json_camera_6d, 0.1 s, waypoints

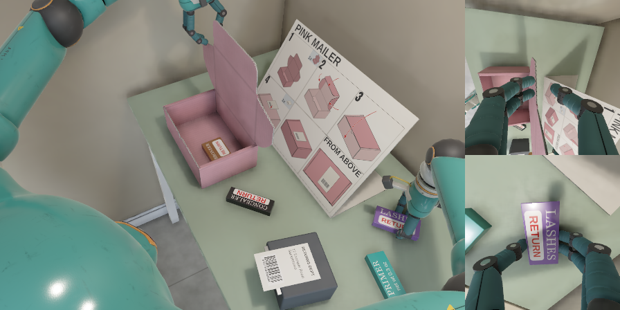R 391 156 823, 1 64 77, 42 -70 58, 45, tips 0 -31 145, 12 31 146, -12 31 146. L -60 -315 930, 21 54 81, 86 -50 10, 24, tips 0 21 146, 12 -20 146, -12 -20 146. Base. Camera 763, -1 -64 -77
{"right": {"position": [0.391, 0.156, 0.823], "rotation": [-0.910, -0.316, 0.269, 0.415, -0.702, 0.579], "gripper": 0.045, "thumb": [0.000, -0.031, 0.145], "index": [0.012, 0.031, 0.146], "middle": [-0.012, 0.031, 0.146]}, "left": {"position": [-0.060, -0.315, 0.930], "rotation": [-0.459, -0.677, 0.575, 0.862, -0.495, 0.105], "gripper": 0.024, "thumb": [0.000, 0.021, 0.146], "index": [0.012, -0.020, 0.146], "middle": [-0.012, -0.020, 0.146]}, "base": [0.000, 0.000, 0.000]}

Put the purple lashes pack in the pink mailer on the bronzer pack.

{"right": {"position": [0.381, 0.124, 0.769], "rotation": [-0.910, -0.316, 0.269, 0.415, -0.702, 0.578], "gripper": 0.030, "thumb": [0.000, -0.018, 0.142], "index": [0.012, 0.020, 0.144], "middle": [-0.012, 0.021, 0.144]}, "left": {"position": [-0.061, -0.315, 0.930], "rotation": [-0.459, -0.677, 0.575, 0.862, -0.496, 0.104], "gripper": 0.024, "thumb": [0.000, 0.021, 0.146], "index": [0.012, -0.020, 0.146], "middle": [-0.012, -0.020, 0.146]}, "base": [0.000, 0.000, 0.000]}
